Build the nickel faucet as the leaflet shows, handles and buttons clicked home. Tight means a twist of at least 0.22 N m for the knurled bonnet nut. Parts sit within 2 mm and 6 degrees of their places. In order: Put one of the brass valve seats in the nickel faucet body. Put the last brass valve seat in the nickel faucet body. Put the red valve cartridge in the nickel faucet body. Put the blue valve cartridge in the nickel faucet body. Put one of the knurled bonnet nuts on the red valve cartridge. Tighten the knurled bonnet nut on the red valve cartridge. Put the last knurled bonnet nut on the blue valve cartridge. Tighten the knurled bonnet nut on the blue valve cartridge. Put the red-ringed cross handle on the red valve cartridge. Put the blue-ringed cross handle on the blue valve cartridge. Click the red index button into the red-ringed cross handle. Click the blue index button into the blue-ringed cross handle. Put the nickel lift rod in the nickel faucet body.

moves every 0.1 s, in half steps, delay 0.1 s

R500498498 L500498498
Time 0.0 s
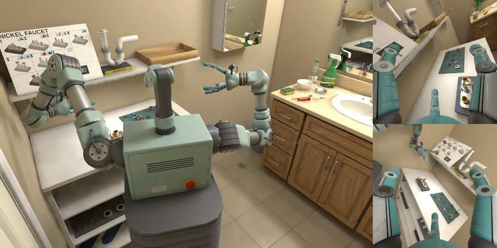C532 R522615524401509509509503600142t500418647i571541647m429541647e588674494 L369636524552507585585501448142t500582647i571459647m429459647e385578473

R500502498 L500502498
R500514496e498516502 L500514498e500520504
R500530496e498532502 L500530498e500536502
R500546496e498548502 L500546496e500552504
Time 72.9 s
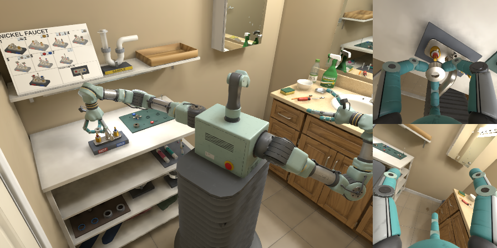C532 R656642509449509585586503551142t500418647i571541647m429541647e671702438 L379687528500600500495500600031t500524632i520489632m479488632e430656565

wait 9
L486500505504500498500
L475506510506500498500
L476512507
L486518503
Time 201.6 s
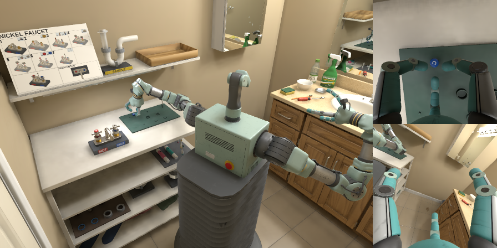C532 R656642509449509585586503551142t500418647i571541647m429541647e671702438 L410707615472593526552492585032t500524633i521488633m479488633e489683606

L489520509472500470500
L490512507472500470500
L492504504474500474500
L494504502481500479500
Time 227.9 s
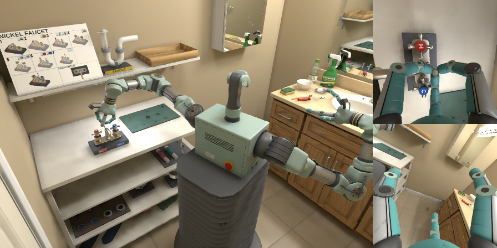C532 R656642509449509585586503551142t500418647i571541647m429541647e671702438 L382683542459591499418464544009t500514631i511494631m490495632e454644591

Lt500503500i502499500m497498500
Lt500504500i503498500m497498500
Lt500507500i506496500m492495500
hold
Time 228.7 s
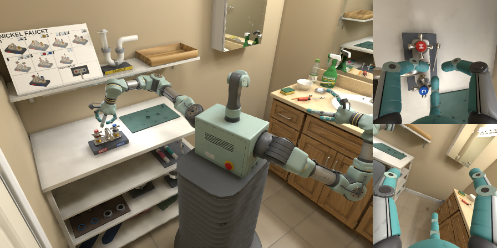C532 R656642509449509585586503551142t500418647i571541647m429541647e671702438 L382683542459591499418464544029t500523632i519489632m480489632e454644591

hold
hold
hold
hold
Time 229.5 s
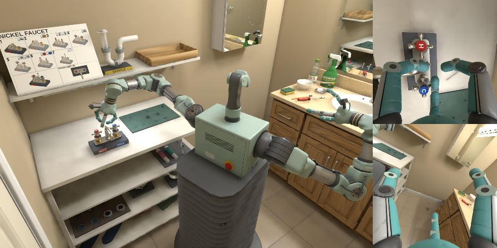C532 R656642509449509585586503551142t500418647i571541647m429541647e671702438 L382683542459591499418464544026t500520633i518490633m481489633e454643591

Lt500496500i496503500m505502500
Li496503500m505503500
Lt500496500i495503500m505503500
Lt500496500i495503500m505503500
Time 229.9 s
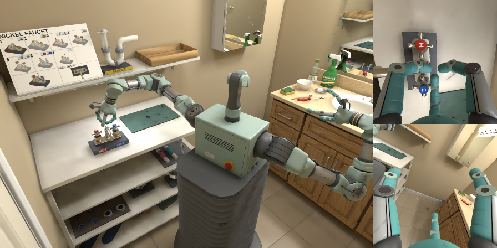C532 R656642509449509585586503551142t500418647i571541647m429541647e671702438 L382683542459591499418464544015t500515633i513493633m486492633e454643591

L500494496t500496500i495503500m505503500
L500492494t500495500i495503500m505503500
L498490492t500495500i496502500m505503500
Lt500495500m504502499
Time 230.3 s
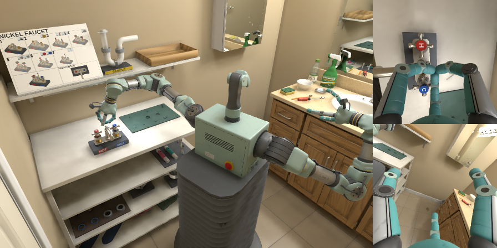C532 R656642509449509585586503551142t500418647i571541647m429541647e671702438 L382682542459591499418464544001t500510633i507496633m493496633e454643591

Lt500498498i496502497m504502497
L500496496t500497497i494503496m505503496
hold
hold
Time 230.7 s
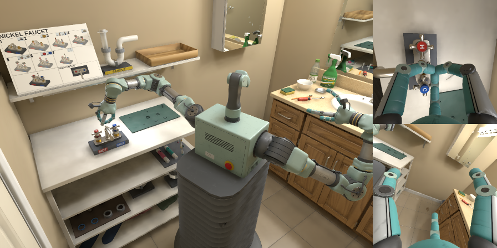C532 R656642509449509585586503551142t500418647i571541647m429541647e671702438 L382682541459591499418464544000t500508633i507497634m493496634e453643590

hold
L498494502500508498500
L497488508498516498500t500501499i499500498m501500498
L493484516498528498500t500509500i507496498m493496498
L491484521496536500500t500513501i512493499m488493499e494500494
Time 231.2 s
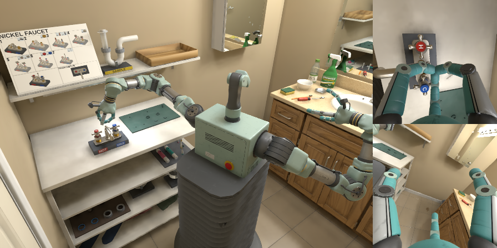C532 R656642509449509585586503551142t500418647i571541647m429541647e671702438 L382681542460592500419464546000t500508633i506497634m493496634e453643590

L490488525496542500500t500511500i511493500e492504495
L490492527496544500500
L490498529496546500500m497498500
L490504529496546502500
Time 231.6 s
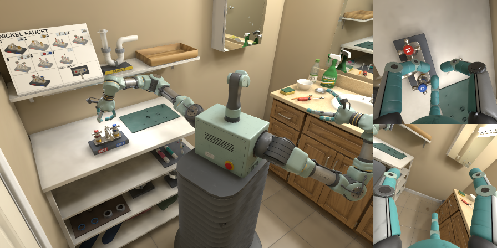C532 R656642509449509585586503551142t500418647i571541647m429541647e671702438 L380679547461592507433466567025t500521633i518490633m482490633e451643589

L488510527494546504500
L488514529494544504500
L488518529494544504500
L488520529494544504500
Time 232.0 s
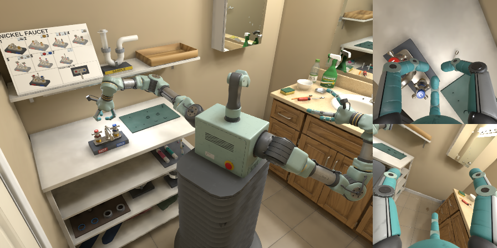C532 R656642509449509585586503551142t500418647i571541647m429541647e671702438 L378681553463592515456468584027t500522633i519489633m481489633e451644588

L488524529494544506500
L488526529494544506500
L488528529492544506500
L488528529490544507500
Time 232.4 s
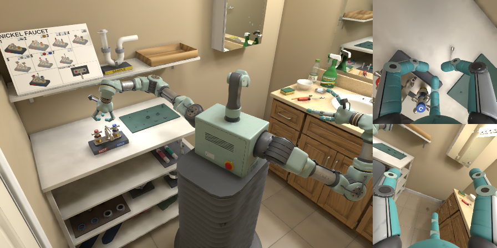C532 R656642509449509585586503551142t500418647i571541647m429541647e671702438 L376685559465591522483471594028t500522633i519489633m481489633e450645588

L490528529489542509500
L490530529489542509500
L490530529487542509500
L490532529484542507500
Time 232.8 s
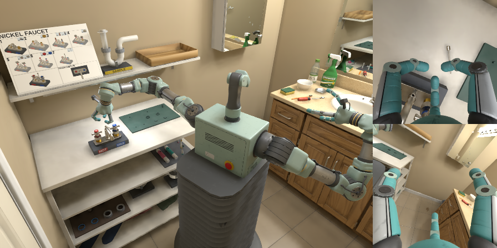C532 R656642509449509585586503551142t500418647i571541647m429541647e671702438 L374691565467591525511478597028t500522633i519489633m481489633e451647589

L490532529482542505500
L492534529482542505500
L492534527482540505500
L492534527482540505500
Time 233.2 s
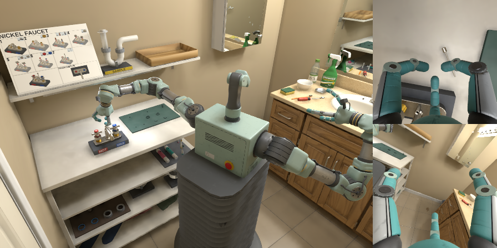C532 R656642509449509585586503551142t500418647i571541647m429541647e671702438 L372698571470593523537489592028t500522633i519489633m481489633e451649589

L490532527480540503500
L490532527480540499500
L490530525480540497500
L492528525480538493500
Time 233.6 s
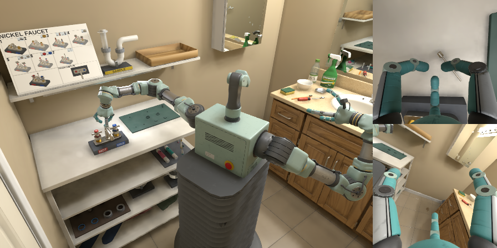C532 R656642509449509585586503551142t500418647i571541647m429541647e671702438 L371704576474595519560501580028t500522633i519489633m481489633e451651590

L491522523479536487500
L491518523479532483500
L493510514481524485500
L495506508487514487500
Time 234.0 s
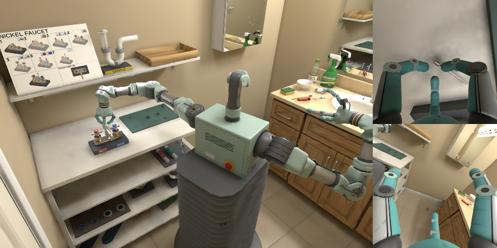C532 R656642509449509585586503551142t500418647i571541647m429541647e671702438 L370709580483598512576506565028t500522633i519489633m481489633e447654587

L498500502494506492500
L500498500498502496500
hold
hold
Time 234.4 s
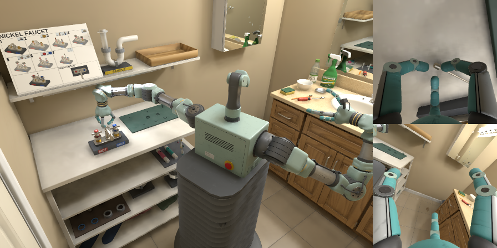C532 R656642509449509585586503551142t500418647i571541647m429541647e671702438 L369711582491599505582505558028t500522633i519489633m481489633e444655583

L498498498500500500500
hold
hold
hold
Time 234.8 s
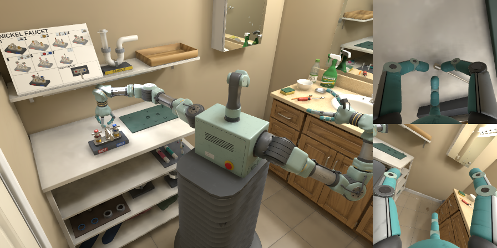C532 R656642509449509585586503551142t500418647i571541647m429541647e671702438 L369711582491599505582505558028t500522633i519489633m481489633e444655583

hold
hold
hold
L502496498
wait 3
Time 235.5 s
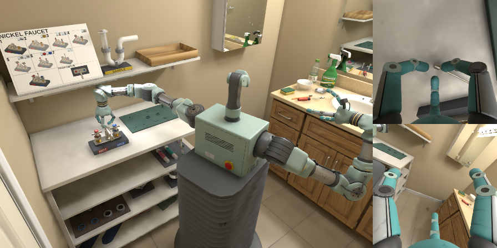C532 R656642509449509585586503551142t500418647i571541647m429541647e671702438 L369711582491599505582505558028t500522633i519489633m481489633e444655583

L502500498498500494500
L504506498495500488500
L506512496493500486500
L506514496493500486500
L504514498
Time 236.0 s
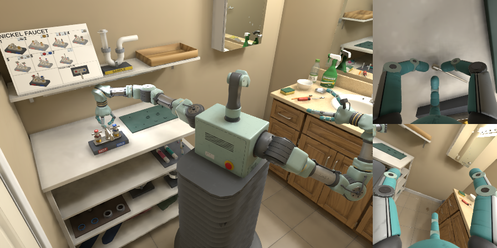C532 R656642509449509585586503551142t500418647i571541647m429541647e671702438 L370712582496600502582502558028t500522633i519489633m481489633e441656581

L502514498498500496500
L500508498
L500502498
hold
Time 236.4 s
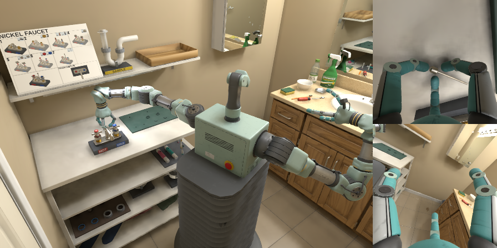C532 R656642509449509585586503551142t500418647i571541647m429541647e671702438 L370715582500600500582500558028t500522633i519489633m481489633e440657579

hold
L500498496
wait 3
L500498500t500494500i495503500m504502500
L500496500
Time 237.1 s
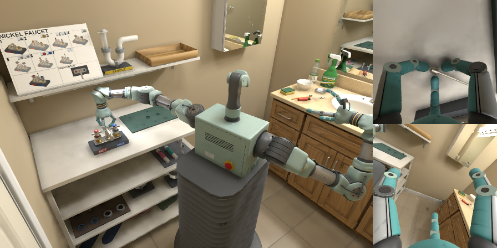C532 R656642509449509585586503551142t500418647i571541647m429541647e671702438 L370715582500600500582500557028t500522633i519489633m481489633e440657579

L500492500t500495500i495503500m504502500
L500486498t500496500i495503500m504503500
L500482498502500500500t500496500i495503500m504503500
L500480496506500498500t500496500i495503500m504503500
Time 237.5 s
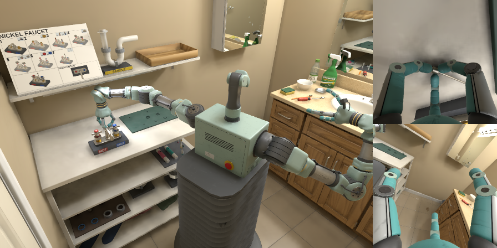C532 R656642509449509585586503551142t500418647i571541647m429541647e671702438 L370714582500600500582500557014t500514633i512493633m486492633e440657579

L500480494512500493500t500496500i495503500m505502500
L502482494519500491500t500495500i495503500m505502500
L501482492527498490500t500495500i495503500m505502500
L503482492531498490500t500495500i496502499m505503500
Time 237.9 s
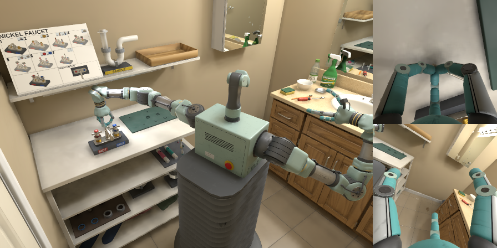C532 R656642509449509585586503551142t500418647i571541647m429541647e671702438 L370711582504600508582492557002t500509633i507496634m491495633e438658577

L505480490534500492500t500499499i498501498m501501499
L507478492534500496500t500496497i494504495m504503496
L511474489532498502500t500494496i491505493m507504494
L513472489530498506500t500495497i493504495m506503496
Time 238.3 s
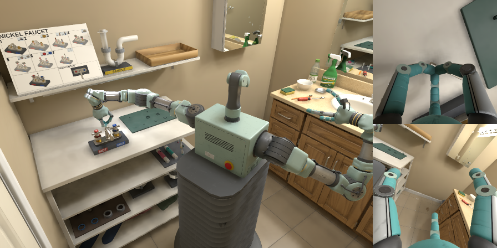C532 R656642509449509585586503551142t500418647i571541647m429541647e671702438 L372707581508595529581477554000t500507633i506497633m493496633e436659574

L515470491525498514500t500497498i495503497m504502498
L515470491521496521500
L517470491516494527500i496503497
L519470489512494529500t500498498
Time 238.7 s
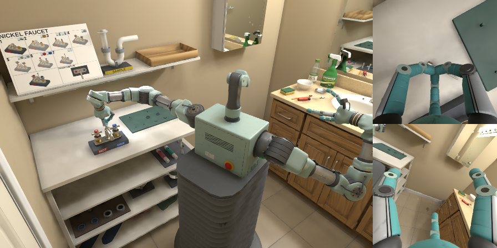C532 R656642509449509585586503551142t500418647i571541647m429541647e671702438 L374702580497590544582477552000t500507633i505496634m493496633e439657579

L521472489506494532500
L519474489502492532500
L521476489500490532500i496502496
L523478489500492534500i496502497
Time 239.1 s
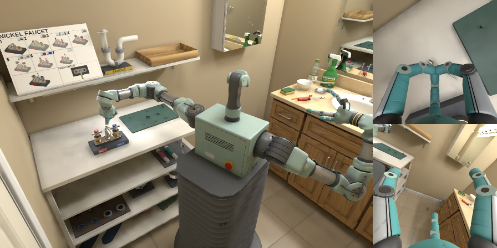C532 R656642509449509585586503551142t500418647i571541647m429541647e671702438 L377697579477585547583492556000t500508633i506497634m493496633e448653587

L525484488498492530500m503502498e553504541
L521488489498494524500e544508533
L513492491499496514500e527508520
Lt500498498
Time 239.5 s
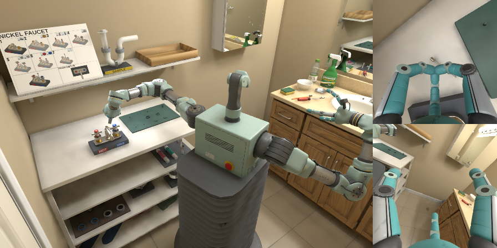C532 R656642509449509585586503551142t500418647i571541647m429541647e671702438 L381695577460580544580507560000t500508633i506497634m493496633e457653595

hold
Li496501497
hold
hold
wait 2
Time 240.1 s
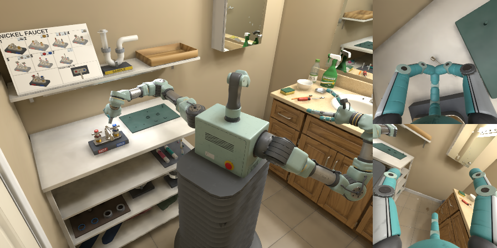C532 R656642509449509585586503551142t500418647i571541647m429541647e671702438 L381694577458579544580509560000t500508632i506496633m493496633e458654596

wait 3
L494504500496500496500t500500499i498501498m501501498
L488514505489500491500t500506500i505497499m496498499
L477530511479500485500t500513501i512492499m489494500
L465544516471500480500t500514500i513491500m488493500
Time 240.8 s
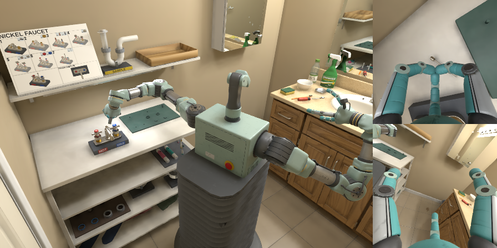C532 R656642509449509585586503551142t500418647i571541647m429541647e671702438 L380696577461583541580508559005t500512632i508495632m491495632e458654595

L459552519466502476500t500509500i510494501
L461552516464502474500
L469542514466500474500i502500500
L477530511468500474500m500500501
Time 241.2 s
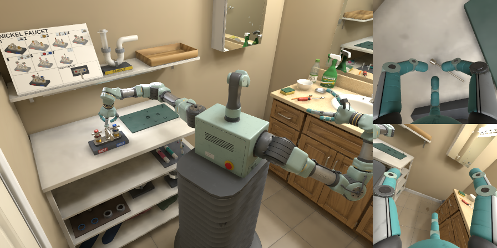C532 R656642509449509585586503551142t500418647i571541647m429541647e671702438 L373707580476594522582508557030t500523633i519488633m480489632e453657592

L482518507475500480500t500499500
L488510503481500485500i499501500m501500500
L494504500490500493500t500499500
hold
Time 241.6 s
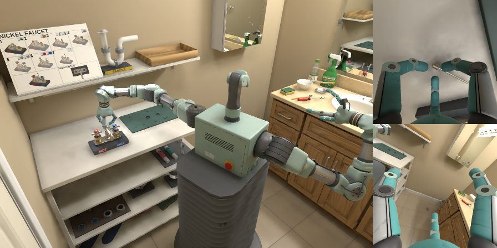C532 R656642509449509585586503551142t500418647i571541647m429541647e671702438 L371711582488599507583506556029t500523633i519489633m481489633e447658587

hold
L500496500500500500500
hold
hold
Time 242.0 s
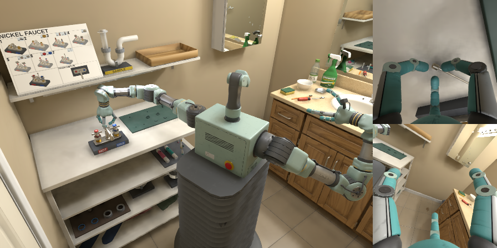C532 R656642509449509585586503551142t500418647i571541647m429541647e671702438 L371711582489599506583506556028t500522633i519489633m481489633e446658586

hold
L500502498498500494500
L500506498495498488500
L500510498493498484500
L500512496493498482500
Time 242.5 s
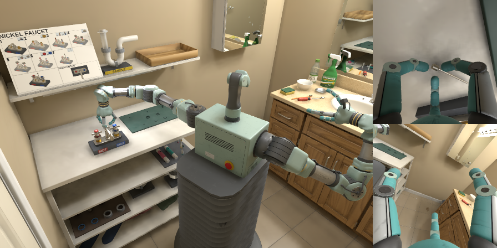C532 R656642509449509585586503551142t500418647i571541647m429541647e671702438 L371711582491599504583505556028t500522633i519489633m481489633e445658584

L500514496495498488500
L500514496
hold
L502502498500500500500
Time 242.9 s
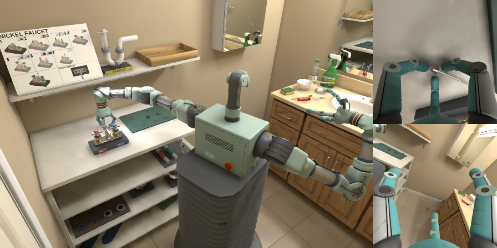C532 R656642509449509585586503551142t500418647i571541647m429541647e671702438 L371714581500600500582500557028t500522633i519489633m481489633e441659580

L500500498
hold
hold
hold
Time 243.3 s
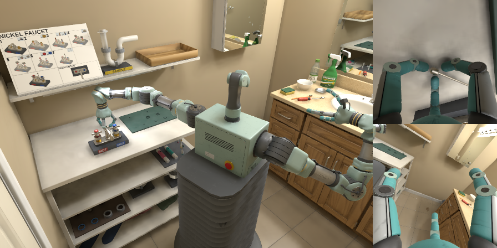C532 R656642509449509585586503551142t500418647i571541647m429541647e671702438 L371715582500600500582500557028t500522633i519489633m481489633e441659580

hold
Lt500495500i496503500m504502500
hold
Lt500496500i495503500m504502500
Lt500496500i495502500m504503500
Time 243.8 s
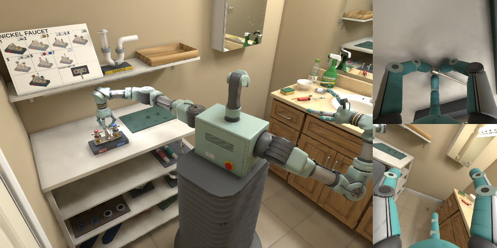C532 R656642509449509585586503551142t500418647i571541647m429541647e671702438 L371715582500600500582500557020t500518633i516491633m484491633e441659580

Lt500496500i495502500m504503500
Lt500496500i495503500m504502500
Lt500500499i499501499m501500499
Lt500499498i497502497m504502497
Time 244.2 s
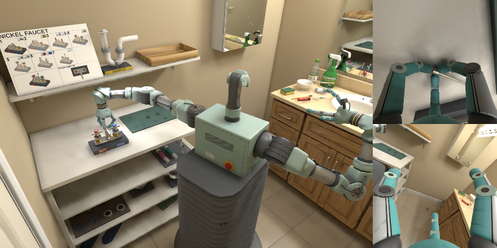C532 R656642509449509585586503551142t500418647i571541647m429541647e671702438 L371715582500600500582500557013t500515633i512493634m487492633e441659580

Lt500497497i494503495m506504495
Lt500497498i496502497m504503497
Lt500498499m503502498
hold
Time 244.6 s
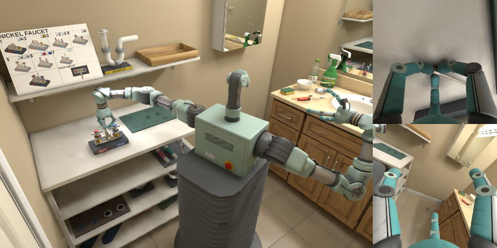C532 R656642509449509585586503551142t500418647i571541647m429541647e671702438 L371715582500600500582500557011t500515632i511494632m488493632e441659580

hold
L500492498
L500486498m503503498
L500482498
L500480496504500498500
L502480496512500493500
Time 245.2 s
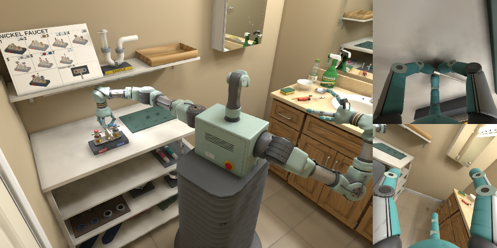C532 R656642509449509585586503551142t500418647i571541647m429541647e671702438 L371714582500600500582500557011t500515632i511494632m488493632e440659580

L502480494519500491500
L501480492527500490500
L501482492531500490500t500497498i497502498
L505480492534500492500m504503497
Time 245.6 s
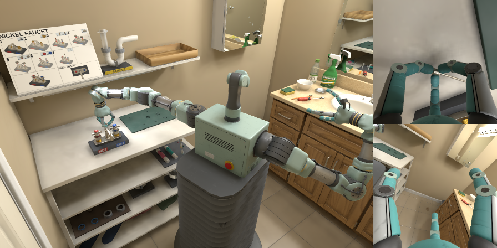C532 R656642509449509585586503551142t500418647i571541647m429541647e671702438 L371711581504599510582490557011t500515632i510494632m488493632e438658577

L507478490534500496500
L511474489532498500500
L513472489530498506500i496502498
L515470491527498514500t500496498
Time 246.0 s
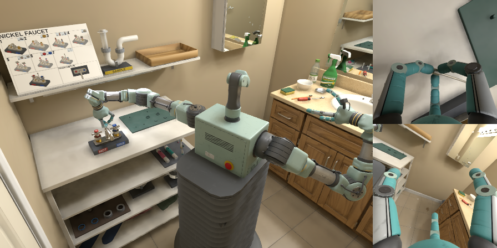C532 R656642509449509585586503551142t500418647i571541647m429541647e671702438 L372707581507595531581476553011t500515632i510494632m488493632e436659575

L517470491521496521500
L519470489516494525500m505504497
L519470489512494529500
L519472489506494532500
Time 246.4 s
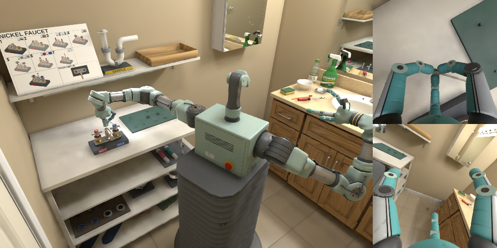C532 R656642509449509585586503551142t500418647i571541647m429541647e671702438 L375702580495589545583478552010t500514632i510495631m488493632e441658581

L517474491502492534500m505504496
L521476491500490534500t500496497
L523478489500490534500
L525482486500492530500
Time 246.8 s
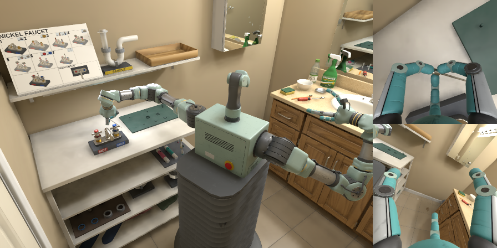C532 R656642509449509585586503551142t500418647i571541647m429541647e671702438 L378697578474585546583495556010t500514632i510495632m488494632e450658589

L521486487500494524500
L513492489499496514500
hold
hold
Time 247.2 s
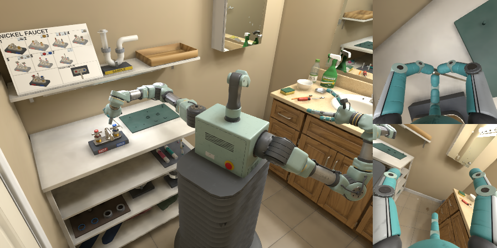C532 R656642509449509585586503551142t500418647i571541647m429541647e671702438 L382694576459579545580508559010t500514632i510495632m488494632e457659595

hold
hold
Lt500495497i495503497m507506495
Lt500493495i492505494m510508492
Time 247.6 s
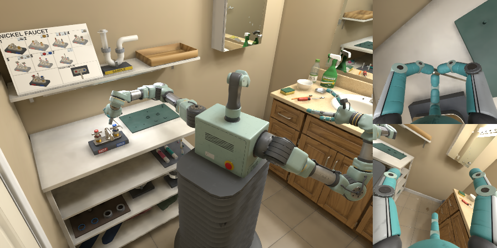C532 R656642509449509585586503551142t500418647i571541647m429541647e671702438 L382695576458579544580509560010t500514632i510495632m488494632e458659595

Lt500492495
hold
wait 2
R500492498 L500498500
R500486498e500488502 Le502498502
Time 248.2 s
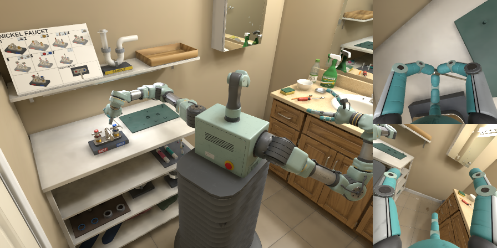C532 R656642509449509585586503551142t500418647i571541647m429541647e671702438 L382695576458579544580509560009t500514632i509495631m488494632e458659595

R500478496e500480500 Le502492502
R500472496e498474500 Le504482502
R500468496e498470500 L500500496e504476502
R500464498e498464500 Le504472502
